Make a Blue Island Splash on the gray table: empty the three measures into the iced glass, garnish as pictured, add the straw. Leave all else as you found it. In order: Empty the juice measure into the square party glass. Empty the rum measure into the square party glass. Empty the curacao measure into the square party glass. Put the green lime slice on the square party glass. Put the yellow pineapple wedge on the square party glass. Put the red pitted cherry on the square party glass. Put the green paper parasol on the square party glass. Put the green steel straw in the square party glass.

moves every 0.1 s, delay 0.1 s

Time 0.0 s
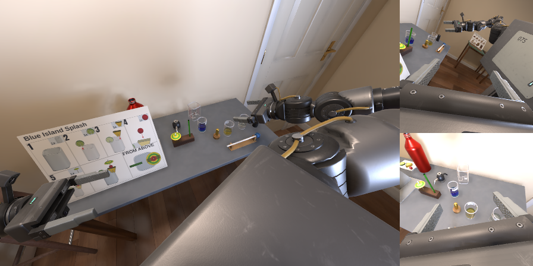C547 R545593371439550562562481576110e631521300 L440580277593507536536466413110e368600193 E458548

hold
R500498500 L500498500
R500492500e500493500 L500492500e500492500
R500485500e500485500 L500485500e500484500
R500479500e500479500 L500479499e500479500
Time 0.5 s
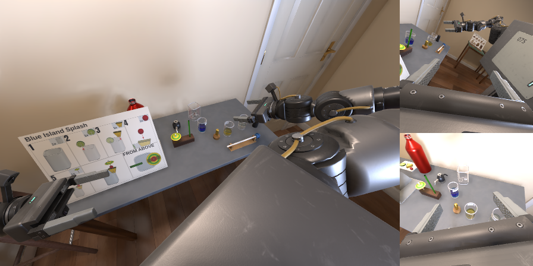C547 R546592371439550562562481576110e631522300 L441580277593507536536466413110e368601193 E458548

R500474499e499474498 L500474499e499477501
R500473499e499474498 L500474500e499477501
R500477500e500477499 L500477500e500478501
R500480500e500480501 L500479500e500479500
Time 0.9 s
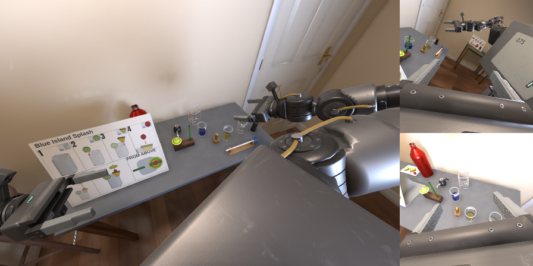C547 R546591371439550562562481576110e631521299 L441579277593507536536466413110e367601194 E458548

R500479500e500479500 L500478500e500479500
R500479500e500479500 L500479500e500479500
R500479500e500479500 L500480500e500479500
R500480500e500481501 L500481500e500480499
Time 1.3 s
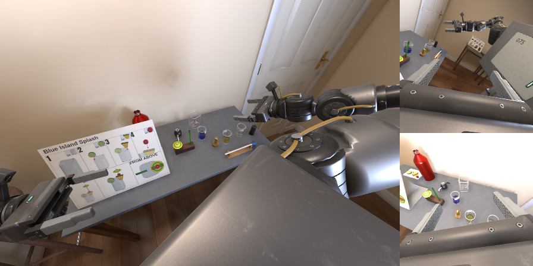C547 R546591371439550562562481576110e631521299 L441578277593507536536466413110e367601194 E458548

R500479500e500480500 L500479500e500479500
R500481500e501481501 L500481500e501480499
R500487500e501486503 L500487500e502483498
R500494500 L500494500
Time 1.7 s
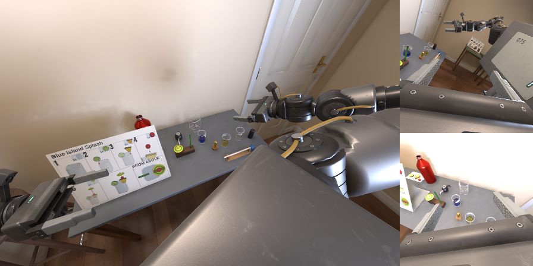C547 R546592371439550562562481576110e631521299 L441579277593507536536466413110e367601194 E458548

hold
hold
hold
hold
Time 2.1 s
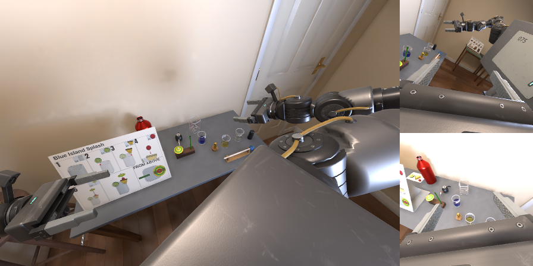C547 R546593371439550562562481576110e631521300 L441580277593507536536466413110e368600193 E458548

R501522502495502498483
R501544505490504495473
R500555506487504494500 L500500501
R501555507487505494485
R502555505488505494500
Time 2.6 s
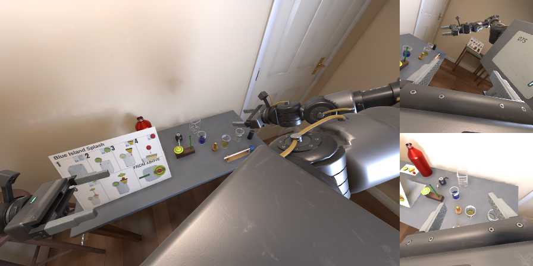C547 R546607373445560558564486575083e629526311 L441580277593507536536466413110e368600193 E458548

R502553504488505494500
R501553504488505494500
R501552504488505494500
R502553504487504494500
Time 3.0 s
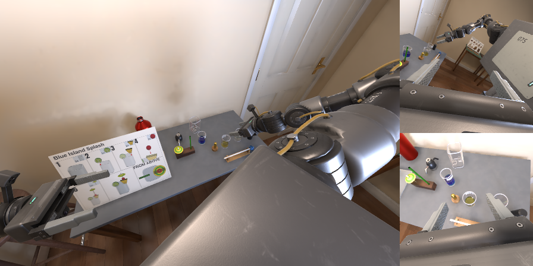C547 R546631375454574550569494572082e623536327 L441580277593507536536466413110e368600194 E458548

R502550504488504494500
R501530502493503496500
R500510500
hold
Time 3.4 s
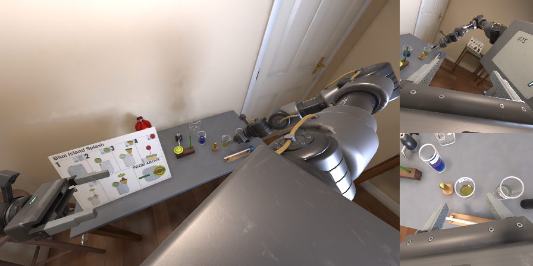C547 R547650376462584540572500569082e616546337 L441580277593507536536466413110e368600193 E458548

R500498499500500500500
hold
R499503502
R492517508
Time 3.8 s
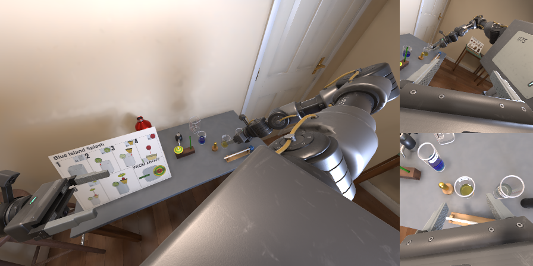C547 R547650376463584540572500569082e616546338 L441580277593507536536466413110e368600193 E458548

R485530514499500500495
R483535516
R485531515500500500494
R488527513501500500494
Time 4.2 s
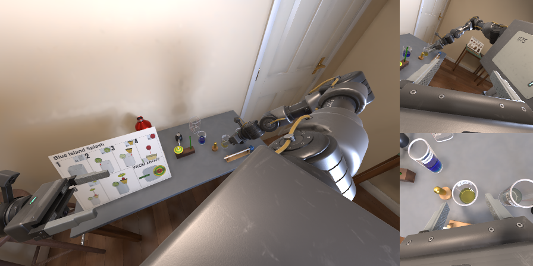C547 R542660381462584539572501569077e611555344 L441580277593507536536466413110e368600193 E458548

R490523511501500500494
R494513506
R498504501500500500500
R500500500
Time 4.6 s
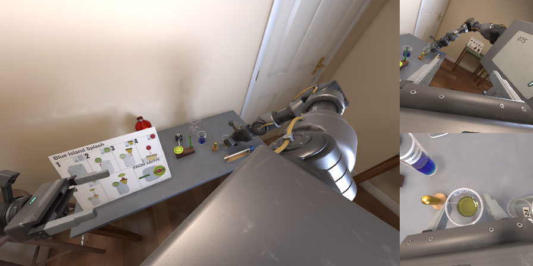C547 R537670386462584539572500569070e605563348 L441580277593507536536466413110e368600193 E458548

R500499500500500500494
hold
R500500500500500500494
hold
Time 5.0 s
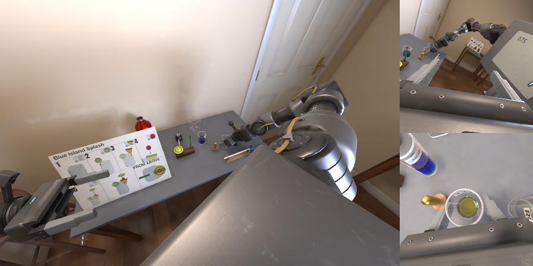C547 R537670386462584539572500569064e605563348 L441580277593507536536466413110e368600193 E458548

R500500499500500500494
hold
R500500500500500500494
R500500500
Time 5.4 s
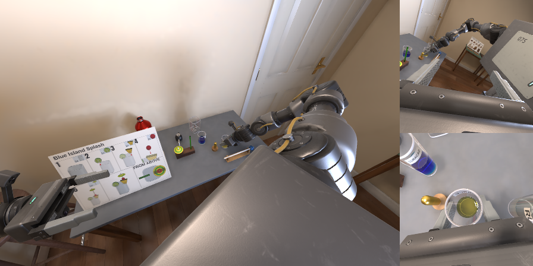C547 R537670386462584539572500569052e605563348 L441580277593507536536466413110e368600193 E458548

hold
hold
R499485502499501501494
R498471506499503502500
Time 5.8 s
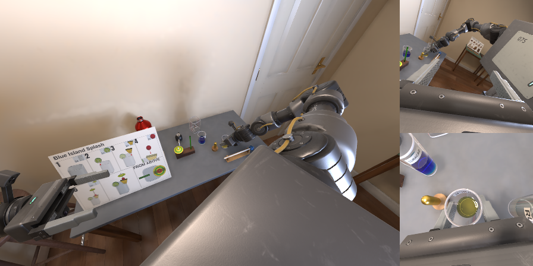C547 R537670386462584539572500569051e605563348 L441580277593507536536466413110e368600193 E458548

R495463513497508504500
R491463520495513506500
R490462525494516508500
R489464527493517508500
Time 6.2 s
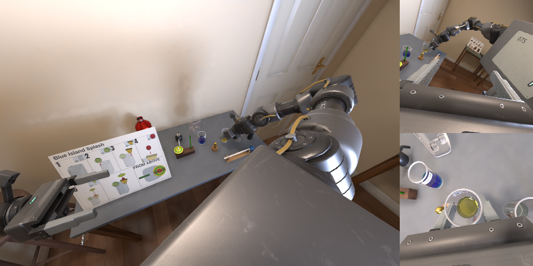C547 R535654392462583540581510558051e608556346 L441580277593507536536466413110e368600194 E458548

R489467526493516508500
R487468525494516508500
R484472524494516508500
R480476524494516508500
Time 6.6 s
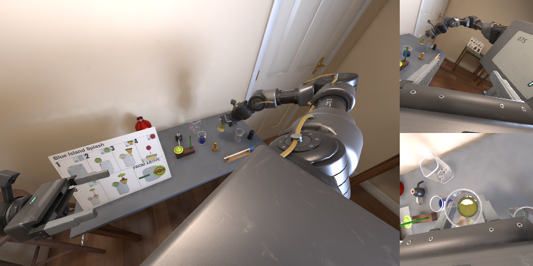C547 R531642401461583540589523538051e607555347 L441580277593507536536466413110e368600193 E458548

R476480524494516508500
R474484524494516508500e478505517
R470489524494516508500
R467492523494516508500
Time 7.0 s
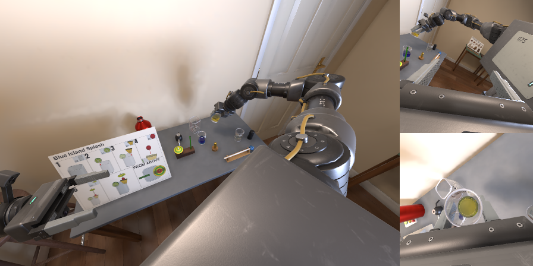C547 R520633413461582542592538511051e596558355 L441580277593507536536466413110e368600193 E458548

R465497521494516507500
R463498521494516508500
R462501518494516508500
R461503515494516508500
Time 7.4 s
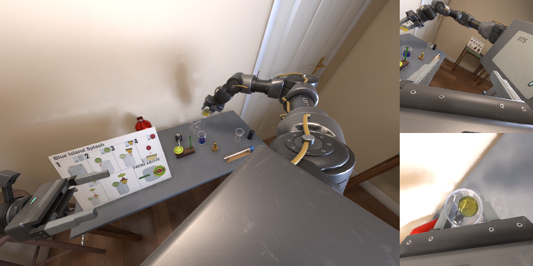C547 R507632421462582543588547489051e586562361 L441580277593507536536466413110e368600193 E458548

R461506511494516508500
R460508508494516508500
R461510503495516507500
R460513498494516508500
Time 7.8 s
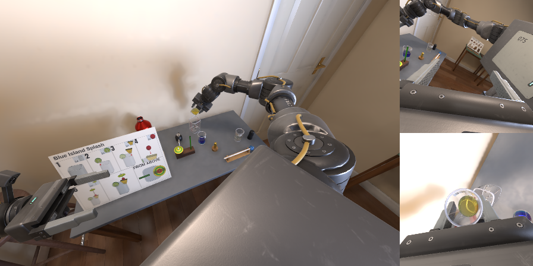C547 R490635426463582544576554464051e569568366 L441580277593507536536466413110e368600193 E458548

R459515495494516508500
R463514495495515507500
R476509496497509505500
hold
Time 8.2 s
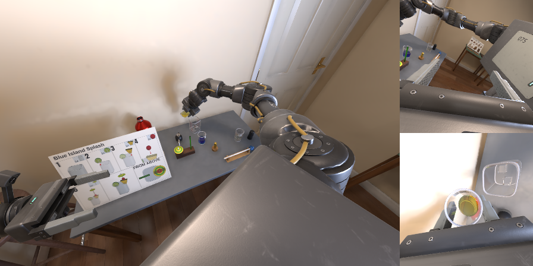C547 R473641425464582545559557443051e554574368 L441580277593507536536466413110e368600193 E458548

hold
hold
R501499500500500500500
hold
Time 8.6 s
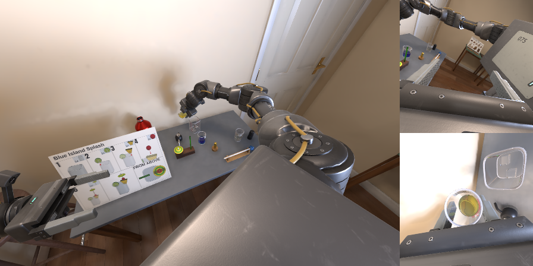C547 R471642425464581546556558441051e552575368 L440580277593507536536466413110e367600193 E458548

hold
hold
R500499499
hold
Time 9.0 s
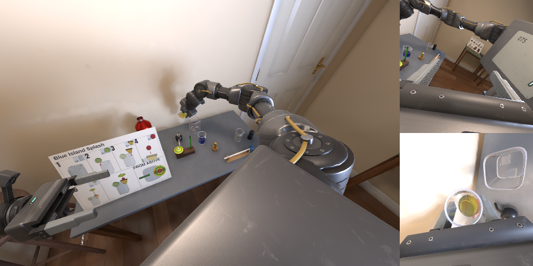C547 R471642425464581545556558441051e553575368 L441580277593507536536466413110e368600193 E458548

hold
hold
hold
hold
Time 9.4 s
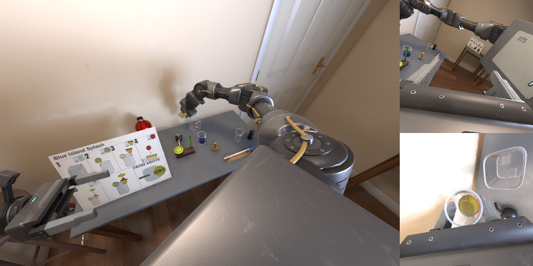C547 R471642425464581546556558441051e552575368 L441580277593507536536466413110e368600193 E458548

hold
hold
hold
hold
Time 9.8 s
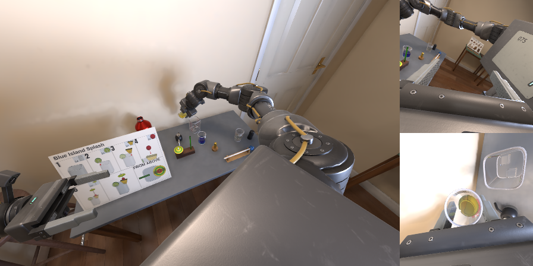C547 R471642425464581545556558441051e552575368 L441580277593507536536466413110e368600193 E458548

hold
R500508499500500506500e509504498
R499515498500500512500
R501512498500500516500
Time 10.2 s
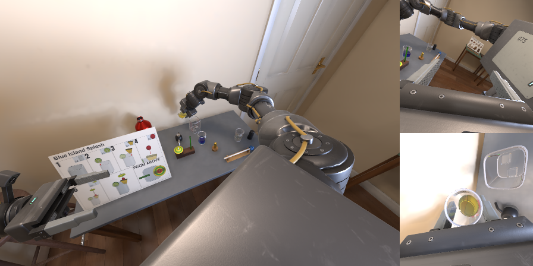C547 R471643425462580545555559441051e554576367 L441580277593507536536466413110e368600193 E458548

R502502499501500517500
R503497500501500517500
R501495499501500516500
R501496500501500514500
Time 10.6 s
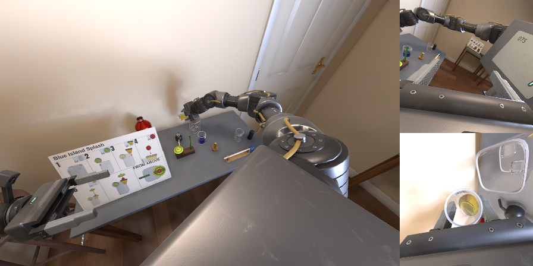C547 R471646424444569546539571441051e563581364 L440580277593507536536466413110e368600193 E458548

R500497500501500513500
R500497500501500513500
R501497499501500513500
R502496500500500513500
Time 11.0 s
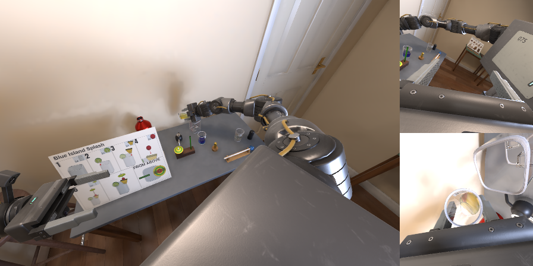C547 R471644424432557546525577442051e570584361 L441580277593507536536466413110e368600193 E458548

R502497500500500513500
R501497500501500513500
R501497499501500513500
R502497499501500513500
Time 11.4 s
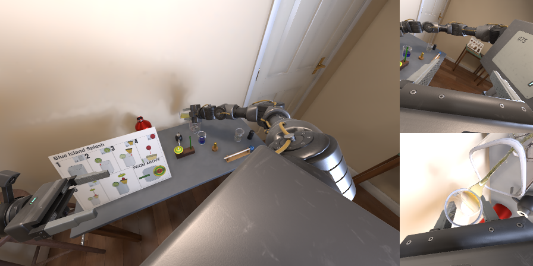C547 R472643424422543547510581442051e573589358 L441580277593507536536466413110e368600193 E458548

R502496499501500513500
R503496500500500513500
R503495500500500513500
R503495500501500513500
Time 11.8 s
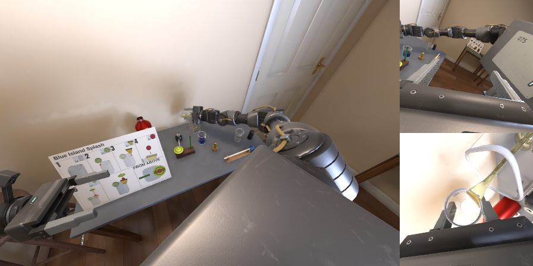C547 R473642424416527547494582442051e574594355 L441580277593507536536466413110e368600193 E458548

R503495499501500513500
R503495499500500513500
R503494500500500513500
R503493500501500514500
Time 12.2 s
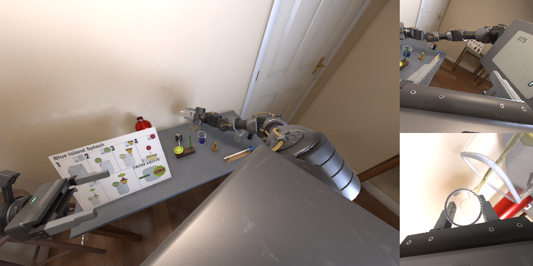C547 R474639424412509547477579443051e573602351 L441580277593507536536466413110e368600193 E458548

R504494500501501514500
R503497499500501509500
hold
hold
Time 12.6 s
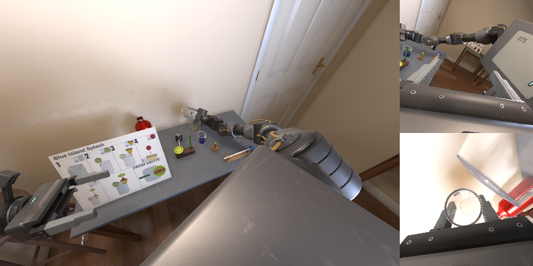C547 R475638424412495547465575443051e571607348 L441580277593507536536466413110e368600193 E458548

hold
R497501500500500492500
R495503501500499484500
R495503500500499481500
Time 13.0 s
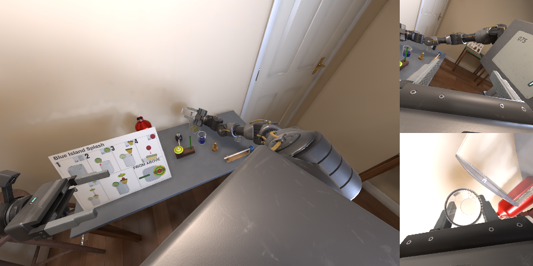C547 R475638424412498547468576443051e571605349 L441580277593507536536466413110e368600193 E458548

R496505499500500481500
R496504499500500481500
R497503500499500481500e502474514
R497502500499500481500
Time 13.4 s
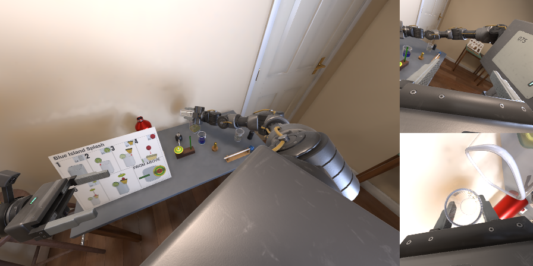C547 R473640424415522547490582443051e575595354 L441580277593507536536466413110e368600193 E458548

R498502500499500481500
R498501500500499480500
R499501500499499481500
R499500500499500481500
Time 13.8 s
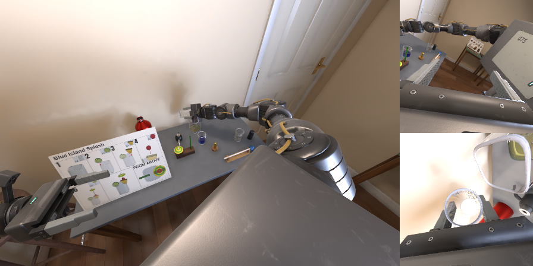C547 R472641424424546547514581443051e573586359 L441580277593507536536466413110e368600193 E458548

R501499500500500481500
R506497500502498481500
R513495501503495482500
R524490503505491485500
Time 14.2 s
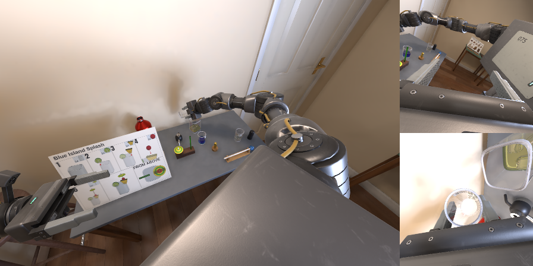C547 R474641424441566546539574445051e569578364 L441580277593507536536466413110e368600193 E458548

R532486503506488488500
R537486502507486490500
R537487500507486491500
R537489497508486490500
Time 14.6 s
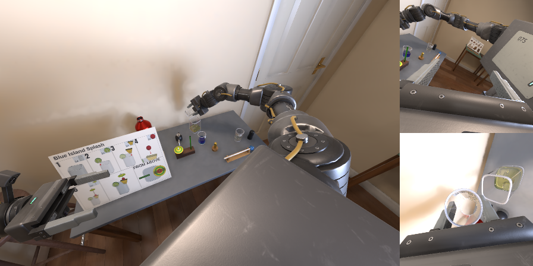C547 R485636426445572543558570458051e575572363 L441580277593507536536466413110e368600193 E458548

R536491492508486490500
R536494488508486490500
R536496486508486490500
R535498483508486490500
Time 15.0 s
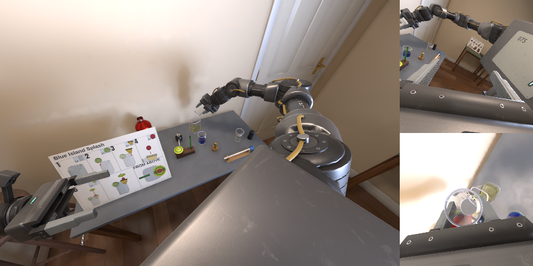C547 R502633422447575541576563483051e590564358 L441580277593507536536466413110e368600193 E458548

R535499481507486490500
R533502480507486490500
R531505479507486490500
R528508479508486490500
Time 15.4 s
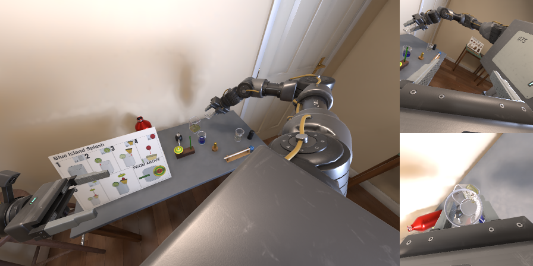C547 R515632415450578539585553503051e598560354 L441580277593507536536466413110e368600193 E458548

R526511479508486490500
R523516478507485490500
R520519477507485490500
R517522477508486490500
